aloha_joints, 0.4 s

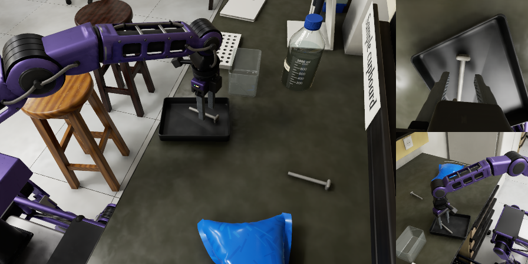R joints -43 62 3 44 -2 75 59, 513 470 35, 0 0 -100, -25 -97 0, 40. Torso joints 56. Camera 696 -83 666, -23 58 -78, 95 31 -5
[-0.743, 1.076, 0.048, 0.760, -0.043, 1.304, 1.033, 0.51, 0.056]

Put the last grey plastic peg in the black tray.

[-0.732, 1.021, -0.031, 0.769, -0.147, 1.230, 0.973, 0.51, 0.056]
